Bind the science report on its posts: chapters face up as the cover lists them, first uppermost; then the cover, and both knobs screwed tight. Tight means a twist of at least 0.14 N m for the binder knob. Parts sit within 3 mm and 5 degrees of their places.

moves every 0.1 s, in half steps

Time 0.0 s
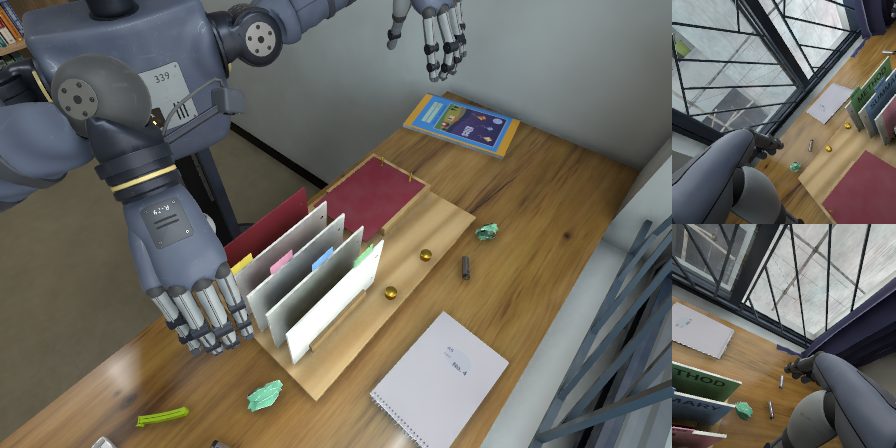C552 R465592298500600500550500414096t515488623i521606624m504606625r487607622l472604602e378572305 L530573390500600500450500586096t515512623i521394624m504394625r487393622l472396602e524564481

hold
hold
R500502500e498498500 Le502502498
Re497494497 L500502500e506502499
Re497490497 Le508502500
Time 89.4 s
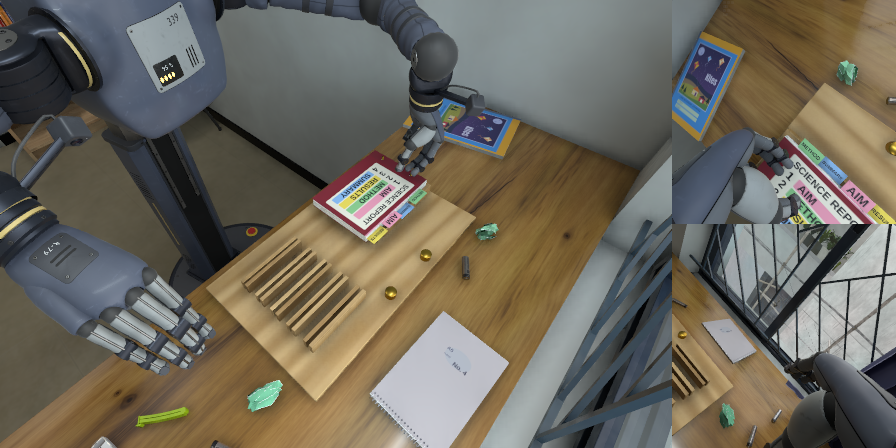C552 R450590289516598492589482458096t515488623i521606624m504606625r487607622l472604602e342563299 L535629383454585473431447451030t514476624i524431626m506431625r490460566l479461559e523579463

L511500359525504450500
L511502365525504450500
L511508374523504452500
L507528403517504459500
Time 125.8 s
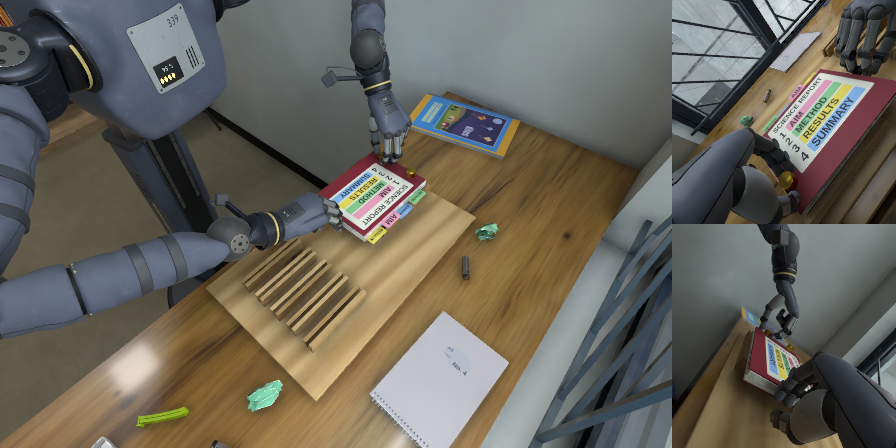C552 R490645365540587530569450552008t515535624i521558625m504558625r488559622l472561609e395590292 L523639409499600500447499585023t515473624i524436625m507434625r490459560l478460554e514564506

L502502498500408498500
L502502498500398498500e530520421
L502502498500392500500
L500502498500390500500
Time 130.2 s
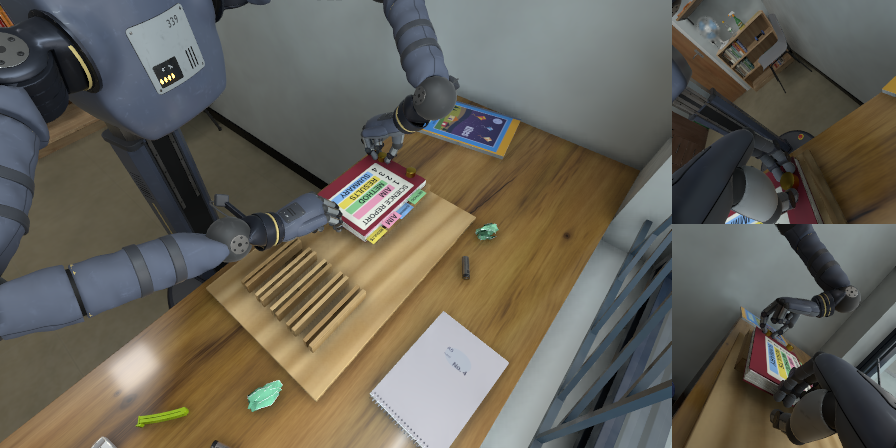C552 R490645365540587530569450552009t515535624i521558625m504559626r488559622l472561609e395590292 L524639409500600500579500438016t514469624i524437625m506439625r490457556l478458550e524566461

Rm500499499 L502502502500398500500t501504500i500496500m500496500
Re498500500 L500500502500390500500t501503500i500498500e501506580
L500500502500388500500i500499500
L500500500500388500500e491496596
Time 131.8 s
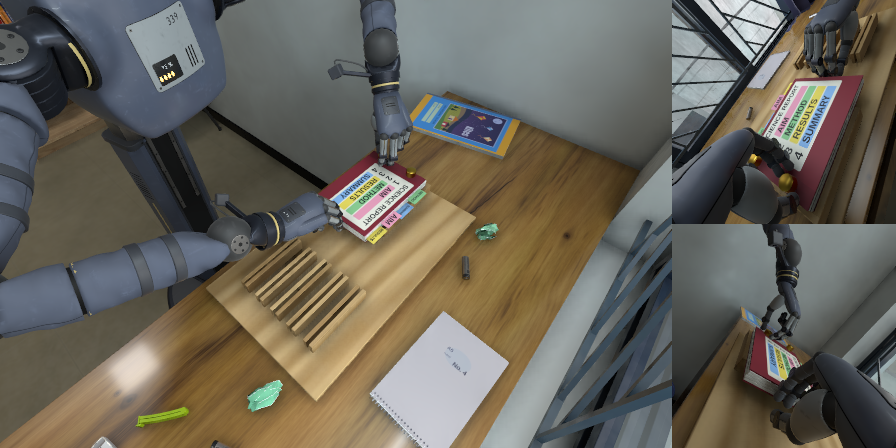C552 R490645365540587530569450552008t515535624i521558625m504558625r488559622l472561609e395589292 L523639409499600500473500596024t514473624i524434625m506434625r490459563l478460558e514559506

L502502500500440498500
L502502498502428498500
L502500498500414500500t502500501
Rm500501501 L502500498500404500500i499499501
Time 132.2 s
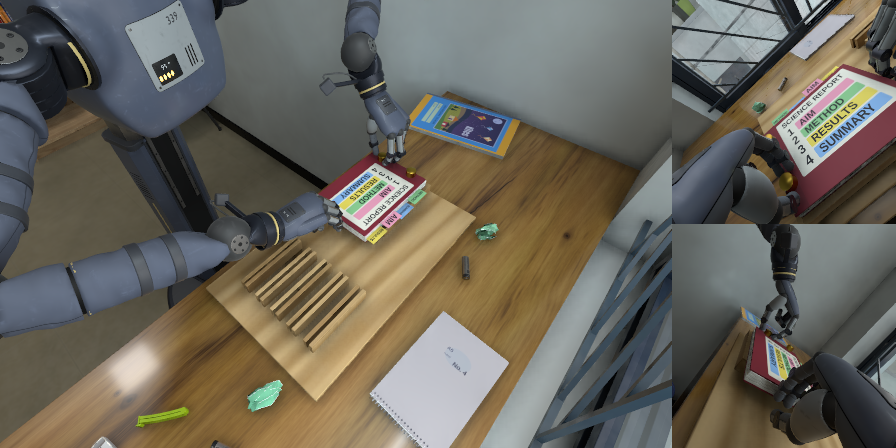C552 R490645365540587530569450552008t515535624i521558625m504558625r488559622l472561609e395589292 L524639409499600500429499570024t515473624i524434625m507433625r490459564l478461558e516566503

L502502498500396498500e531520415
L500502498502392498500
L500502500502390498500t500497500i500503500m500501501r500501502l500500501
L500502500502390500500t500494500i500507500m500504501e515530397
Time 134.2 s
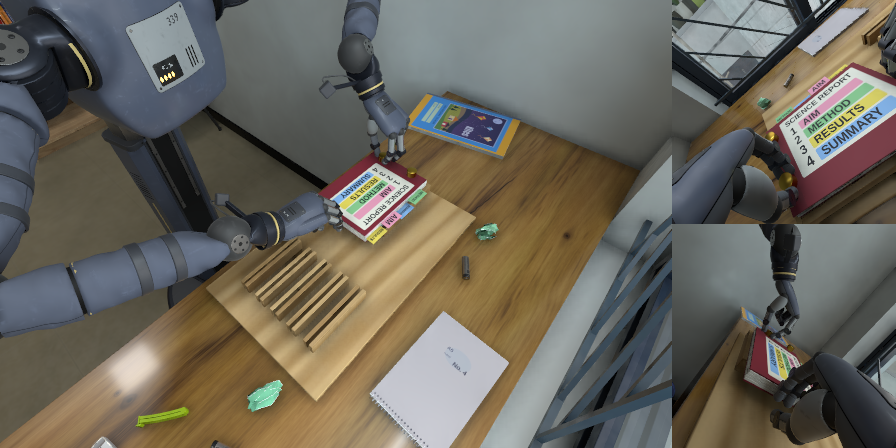C552 R490645365540587530569450552009t515535624i521558625m504559625r488559622l472561609e395590292 L524639409500600501436499577013t515467624i523439625m506438625r490459557l478459551e516563503

L500500500498570502500r500498499
L500500500498554502500t499487496
L500500500500550500500t499489496i500504498m500504498
L500500498500550500500l500499500
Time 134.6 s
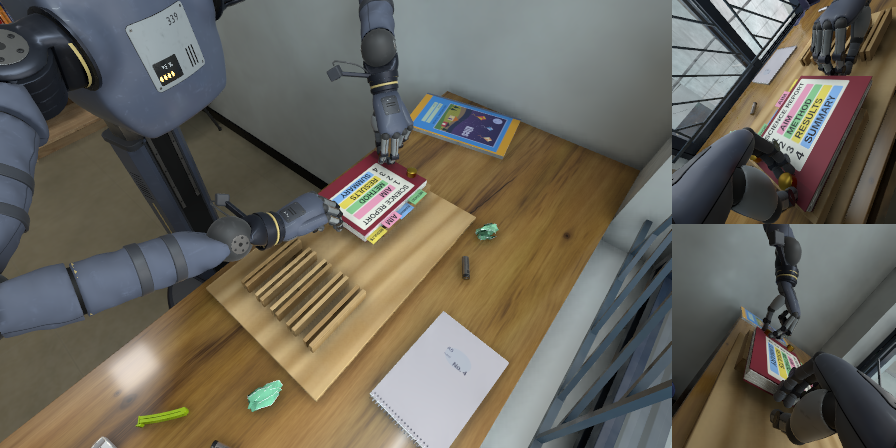C552 R490645365540587530569450552009t515535624i521558625m504559625r488559622l472561609e395590292 L524639409499600501477499597013t514467624i523439625m506437625r490457556l478459551e515556504

L502500498500550500500m500505498e503502495
L500500498498550500500t499484495i499507498m500507497e502530502
L500500498498552500500t500478492i498509497m499509496
L500500498500552500500t500475490i498511496m499510495
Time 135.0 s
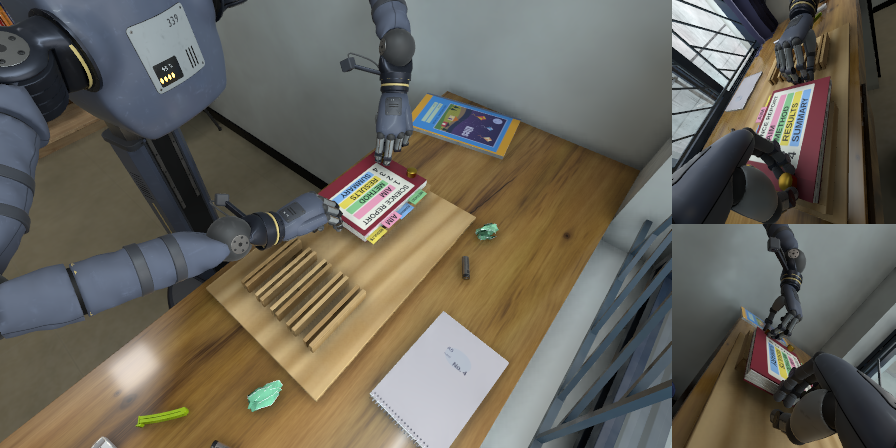C552 R490645365540587530569450552009t515535624i521558625m504559625r488559622l472561609e395590292 L524639409500600500513500599013t515467624i524440624m506438624r490457556l478458551e515559504

L500500498500562500500
L500500498500580500500t500477491m500510496
L498498498498594500500t500479492i498509497m500509497
L498498498500604500500e525516422
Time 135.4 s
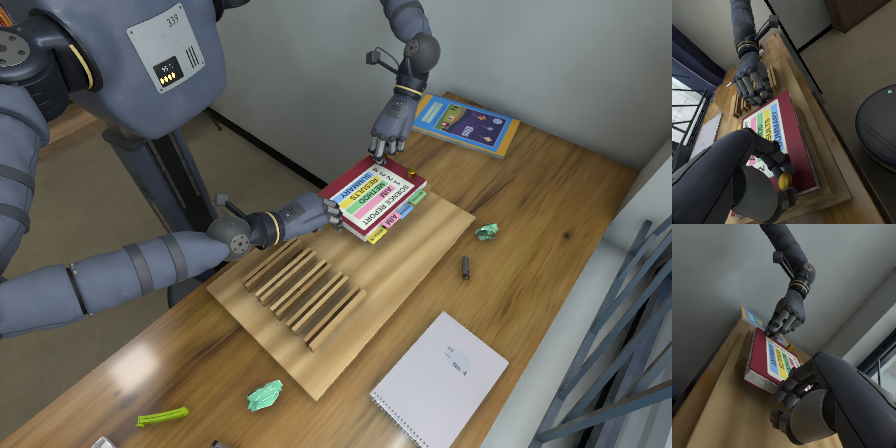C552 R490645365540587529569450552009t515535624i521558625m504559625r488559622l472561609e395590292 L524639409500600500563500578012t514467624i523440624m506438624r490457556l478458551e519566496

L498498498500610500500t499479492i499508497
Rm500500501 L498498498500612500500t499481493m500508497e520506398
L498498498502612500500
L498498500502612500500t499482494i499507498m500507497
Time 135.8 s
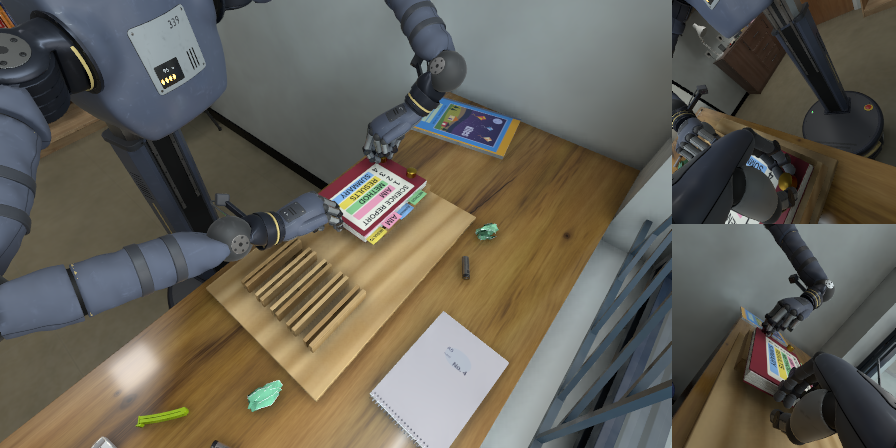C552 R490645365540587530569450552008t515535624i521558625m504558625r488559622l472561609e395590292 L524639409500600499600500509013t514467624i524440624m506438625r490457556l478458551e524567477

L498500500502612500500t499484495i499506499e501494410
L496500499502612498500
Rm500501500 L496500501502598498500t499489497i499504499m500505498
L498500502t500497499i500501499m500501500
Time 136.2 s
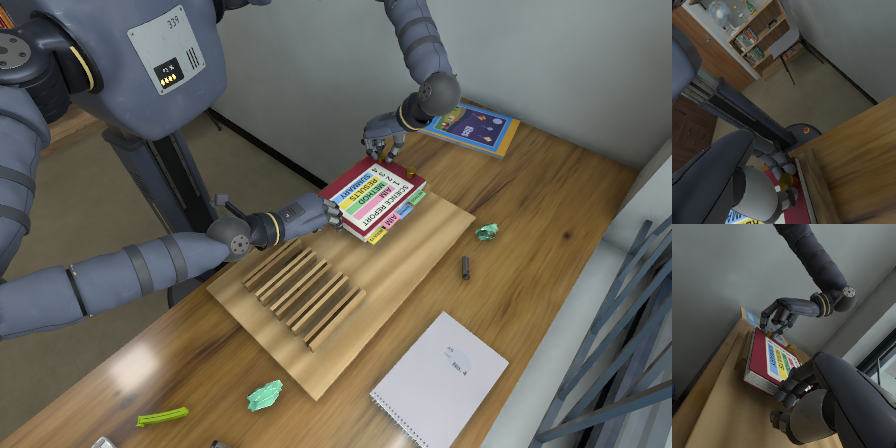C552 R490645365540587530569450552008t515535624i521558625m504558625r488559622l472561609e395590292 L524639409500600499577500437013t514468624i524440625m506438625r490457556l478458551e524566462

L500500502502498500500t500501499i500499499m500499500
L500500502502444500500t500502500i500498500m500497500e502504527
L500500502502408500500t500503500i500497500m500496500
L500500502500394500500e502502576
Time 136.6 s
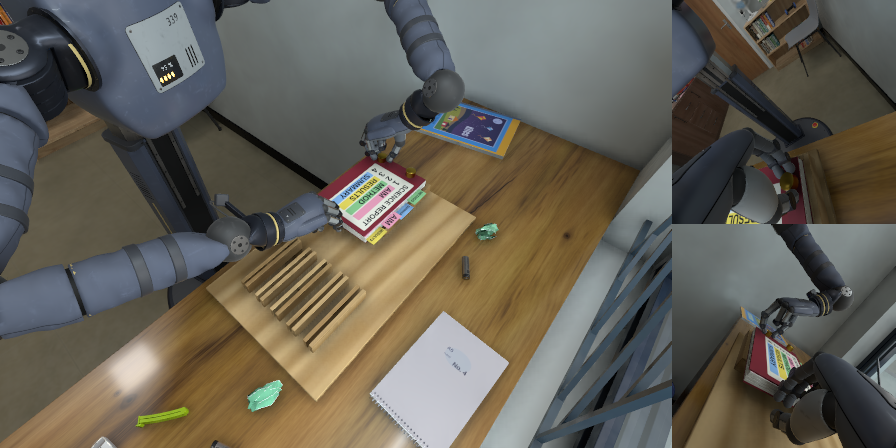C552 R490645365540587530569450552008t515535624i521558625m504558625r488559622l472561609e395589292 L524639409500600500593500464019t514470624i524437625m506435625r490457556l478458551e524567466

L500500502500392500500i500498500m500499500
L502500502500390500500t500502500i500499500m500501500
Re502500498 L502500502500390500500t500502500i500499500m500501500r500500503l500500503e487496597
L500500502500392500500i500498500m500499500r500501504l501502505
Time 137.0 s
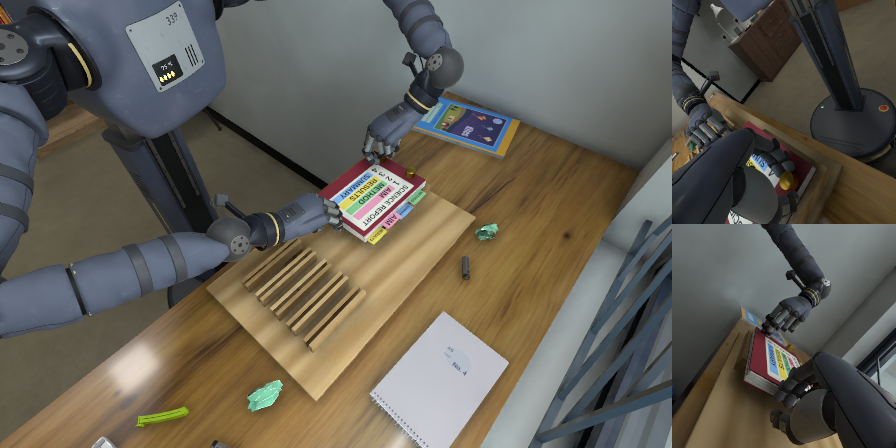C552 R490645365540587530569450552008t515535624i521558625m504558625r488559622l472561609e395589292 L524639409500600500591500542022t514472624i524435625m506434625r490457557l478458552e522567485

L500500502500394500500m500499500e478484591
L500500502500396500500
Rm500501501e502500500 L500500500498402498500r500500502e479464559
L498500500498420500500l500501501
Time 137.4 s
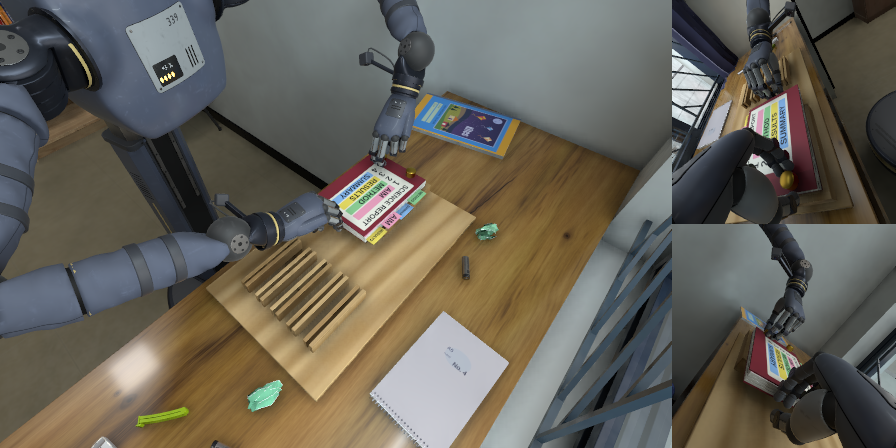C552 R490645365540587530569450552008t515535624i521558625m504558625r488559622l472561609e395589292 L524639409500600501536499593024t514473624i524434625m506433625r490458560l479460556e517562501

L500500500498438500500r500501501
L500500500500446500500r500500502l500500502
L498500500500448500500r500500502l500500502e495484505
Rm500501500 L498500500500446502500r500500502e495510515
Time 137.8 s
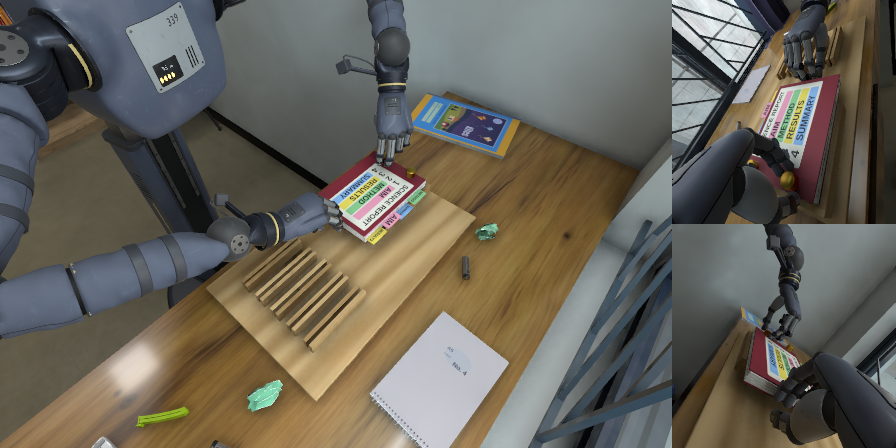C552 R490645365540587530569450552008t515535624i521558625m504558626r488559622l472561609e395590292 L524639409500600500494500600024t514473624i524434625m506433625r490458563l478460558e515557504

L500500500500444500500
L502500500500442500500t502498500i499499500m500501500r500502502l501500501
L502500498500438500500t502493499i499501500m500503499r500501500l501500500
L502502498500426500500t502489498i499504500m500505499r500500497l501500497
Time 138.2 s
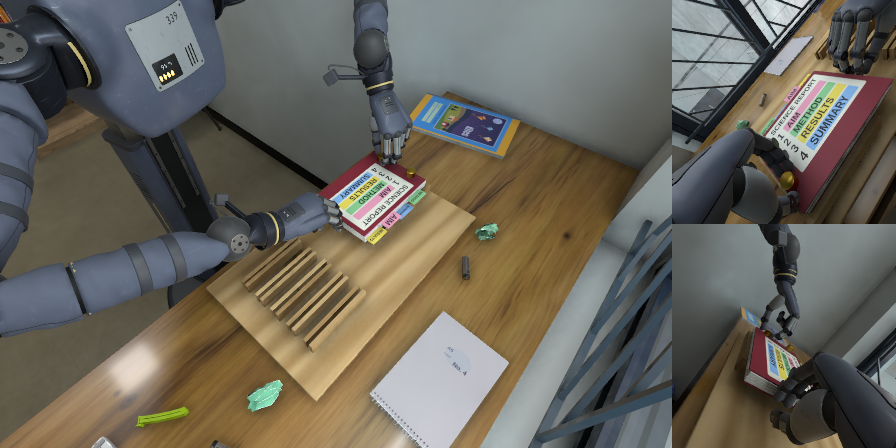C552 R490645365540587530569450552009t515535624i521558625m504559625r488559622l472561609e395589292 L524639409499600500453499588022t515471624i523434625m506434625r490460565l479461559e514562506

L502500498500416500500t500502501i500500501m500499501r500500501l500500501
L502500498500404500500t500505501m500497501
L500500498500396498500t501506501i501497501r500500502l500500502e531522415
L500502498502392498500t500502500r500500501
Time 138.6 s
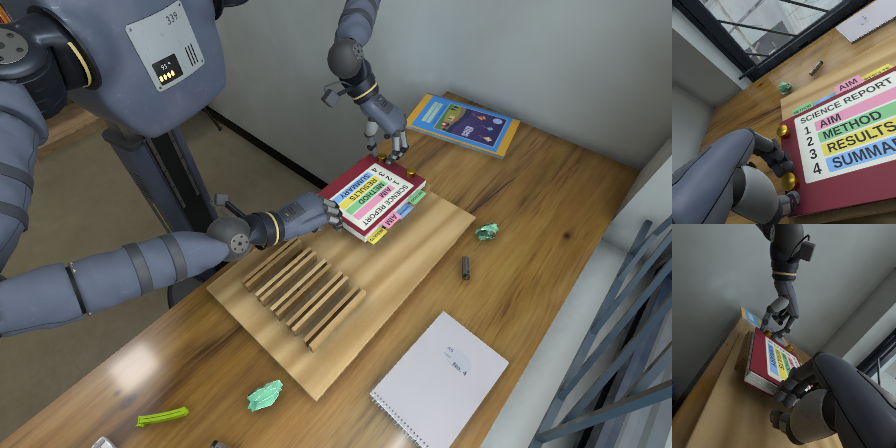C552 R490645365540587530569450552009t515535624i521558625m504558625r488559622l472561609e395589292 L524639409499600499408500539024t515473624i524434626m506434625r490460565l479461560e519568495

Rm500501500 L502502498502390500500t500498500i500502500m500502500e524524393
Rm500499500 L500502500502390500500t500494500i500506500m500505500
Rm500499500 L500502502504392501500e508512397
L498502502504422501500t501497499i500502499m500501499e504494425
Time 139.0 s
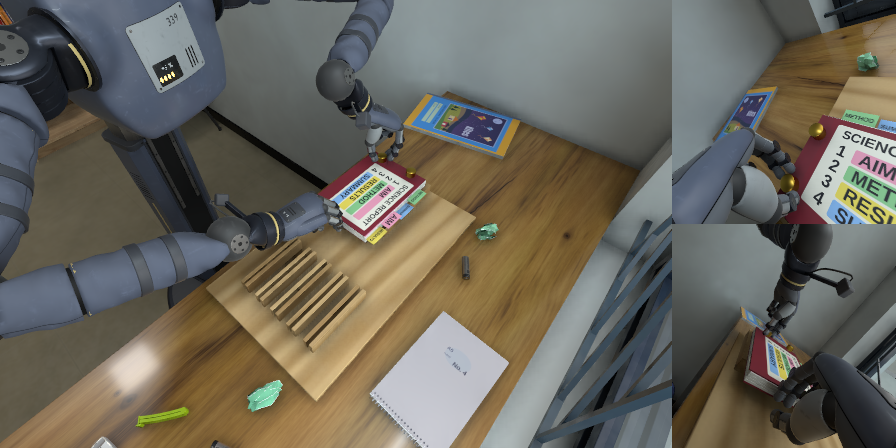C552 R490645365540587530569450552008t515535624i521558625m504558625r488559622l472561609e395589292 L524639409500600499408499461018t514471625i524439626m506437625r490460566l479461560e523573474

L500502500t503482494i498507497m499506497r500500498l500500498
L502502500502492500500t504472489i498512495m499511495r500500497
L502500502t503476491m499510496l501500497
Lt504473489i498514494m500510495r500500497
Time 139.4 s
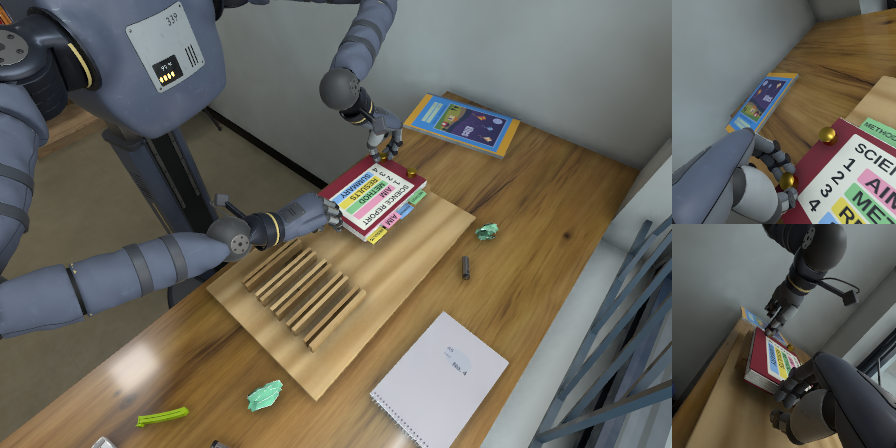C552 R490645365540587530569450552008t515535624i521558625m504558625r488559622l472561609e395589292 L524639409500600500415500447012t514467623i524439625m506440624r490460563l479461557e524572470

Li497515494m500511495r500500497l501499498
L500500500500502500500t504475491i497514496m500510496l500500498
L500500500500532500500t503477492i497513496m500509496r500500497l500500498
L502500500500576502500t503479493i497511497l500500498
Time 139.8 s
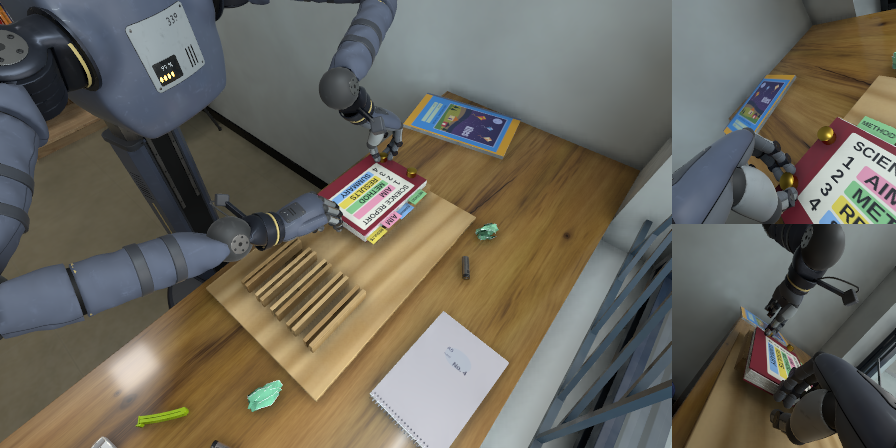C552 R490645365540587530569450552008t515535624i521558625m504558625r488559622l472561609e395589292 L524639409500600500411500455012t514467624i524440625m506440624r491460560l479460555e524572472

L502500500500604502500t502482494i498509497m500507497r500499497l500499498e495468587
L500500500500610500500t502485495i499508497m500505498l500499498
L498500500500610500500t501487496i499506498m500503499l500499498e481474604
L498500498500610502500t501489497r499499499
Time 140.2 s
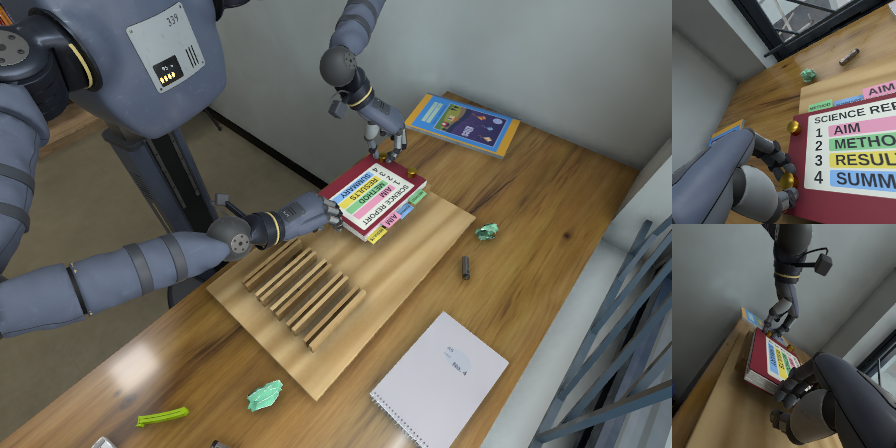C552 R490645365540587530569450552008t515535624i521558625m504558625r488559622l472561609e395589292 L524639409500600501405500531013t514468624i524439625m506440624r491459557l479459552e521566491

L500500498500606502500l500499499
L498502500498598502500t501488496i499507498r499499499e475472560
L498502500498586502500r500499499
L498500500498568500500e492464510
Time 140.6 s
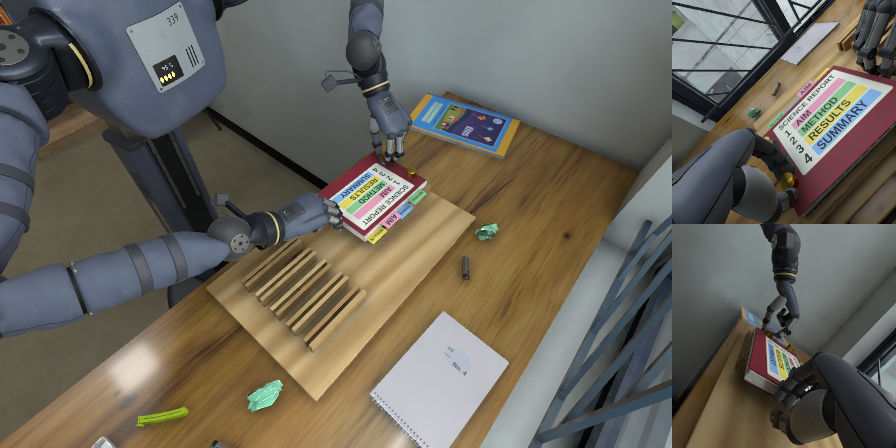C552 R490645365540587530569450552008t515535624i521558625m504558625r488559622l472561609e395589292 L524639409500600501449499586014t514468624i524439625m506440624r490458556l478458551e515560504

L498500498500556500500t501486496i499508498m499505498
Rm500501500 L498500498500550500500t501484495i498509497m499506497r500499500
L498500498500548500500e503478486
L500500500500548500500i499508497m500505498e503504495
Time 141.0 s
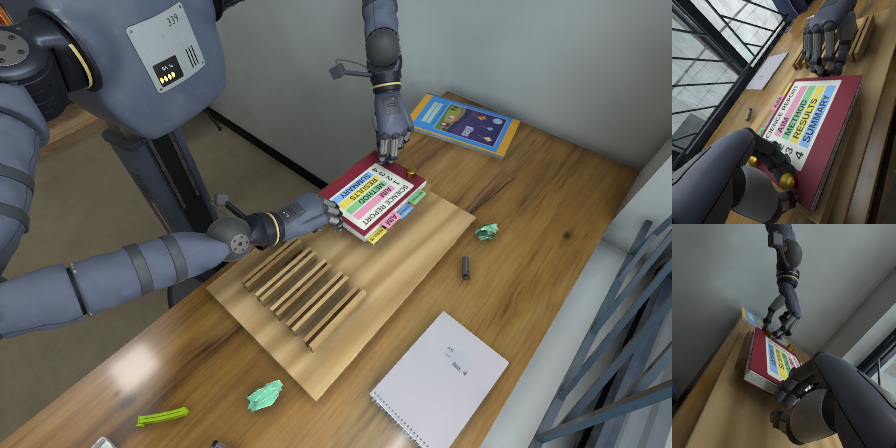C552 R490645365540587530569450552008t515535624i521558625m504558625r488559622l472561609e395589292 L524639409500600500485500599013t514469624i523440625m505440624r490457556l478458551e515553503

L500500500500550500500t500485495e503532505
L500500500500552500500
L500500500500552500500
L498500500500558500500
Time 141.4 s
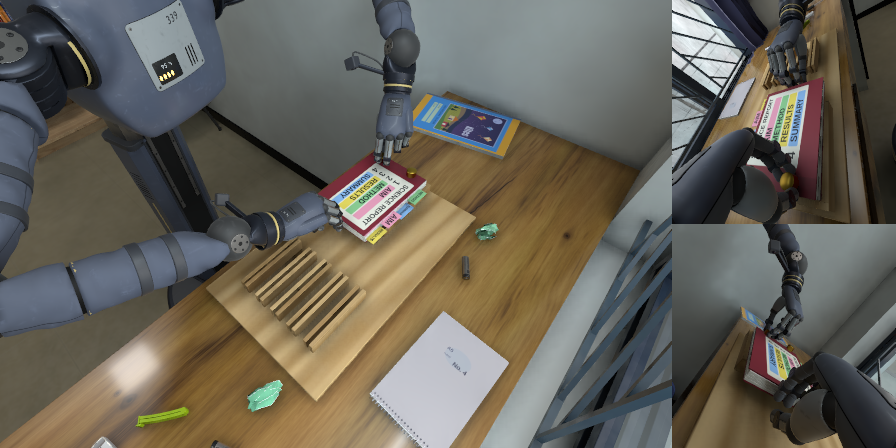C552 R490645365540587530569450552008t515535624i521558625m504558625r488559622l472561609e395589292 L524639409500600501521499598013t515468624i524440625m506441624r490457556l478458551e516560502

L498500500500574500500
L498500500500590500500
L498500500500602500500e525518426
L498500500500608500500
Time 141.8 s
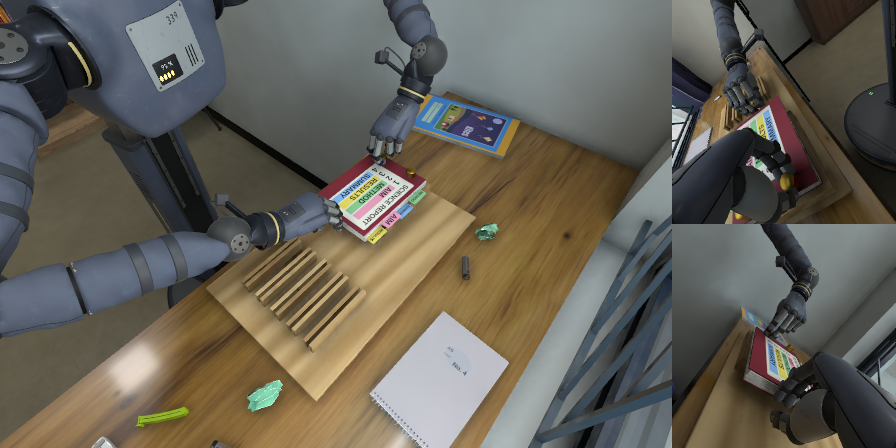C552 R490645365540587530569450552008t515535624i521558625m504558625r488559622l472561609e395589292 L524639409500600500574500567013t515468624i524440625m506441624r490457556l478458551e520566492

L500498500500612500500t498485495e520506402
L500498500500612500500
L500498500500612498500e507500403
L498500502500610498500
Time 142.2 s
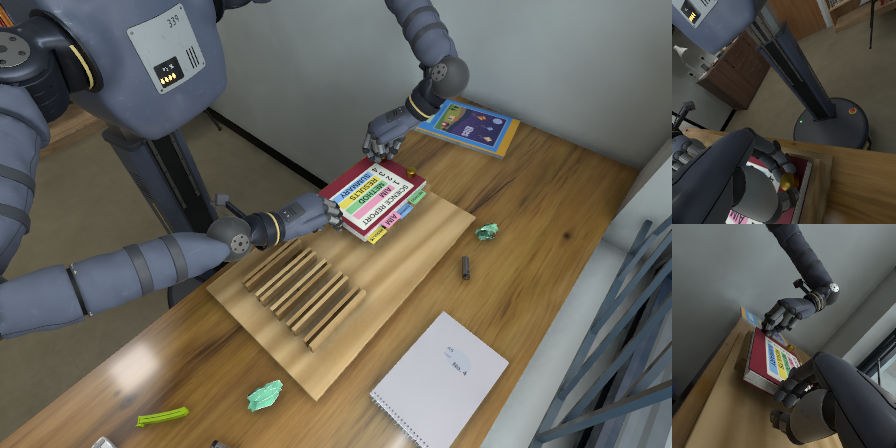C552 R490645365540587530569450552008t515535624i521558625m504558625r488559622l472561609e395589292 L524639409499600499600501492012t515468624i524440625m506441624r490457556l478458551e524567473

L500500502500610498500e499488422
L500500502500604498500t497489497i499506498m500503498
L500500502502562498500t498496499i499502499m500501499
L502500502502508500500t499501500i500499500m500499500
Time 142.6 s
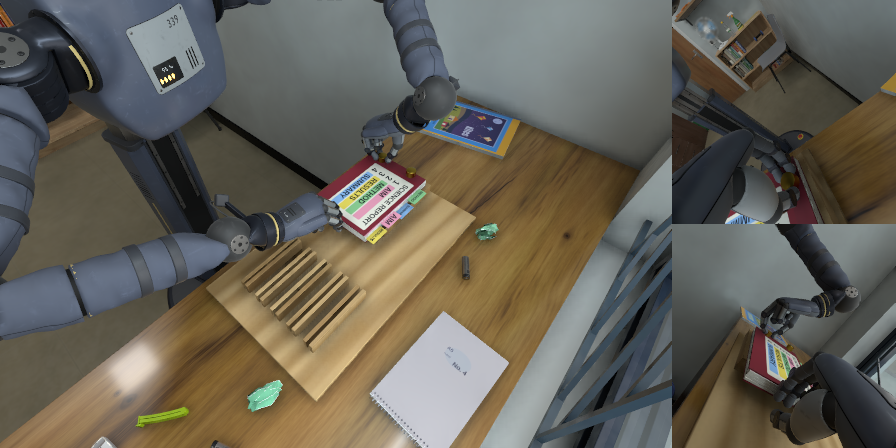C552 R490645365540587530569450552009t515535624i521558625m504559625r488559622l472561609e395590292 L524639409500600500573500432013t517468624i524439625m505441624r490457556l478458551e524566460

L502500502500448500500t499502500i500498500m500497500e503500523
L502500502500404498500t499503500i500497500m500496500
L502500502500386500500t500503500
Re500500498 L500500502500382500500t499496500i499499500m501502501r500503510l501503509e498506594
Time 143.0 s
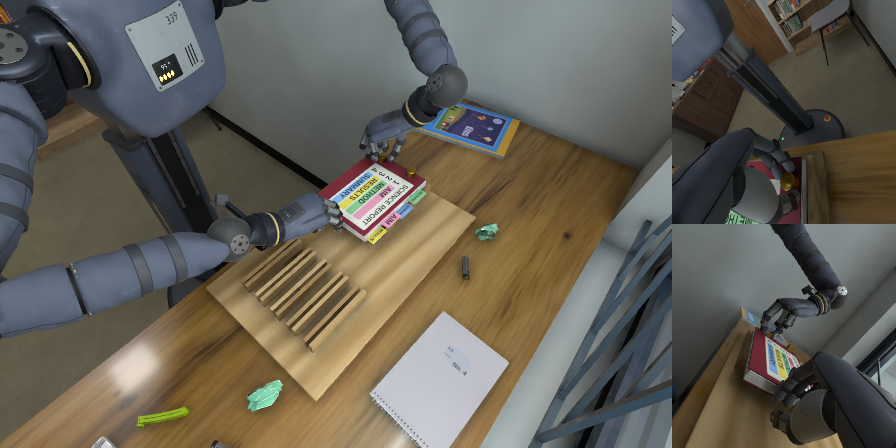C552 R490645365540587530569450552009t515535624i521558625m504559625r488559622l472561609e395589292 L524639409500600500599500483020t516471624i524436625m505437624r490457556l478458551e524567470

L500500502500380500500i499499500
Re502502500 L500498500500388500500e486492599
L500498500498430500500t501493498i500503499m500502499r500500502l500500501
L500500500498474500500t504477491i499511497m499509495r500499498l500499498
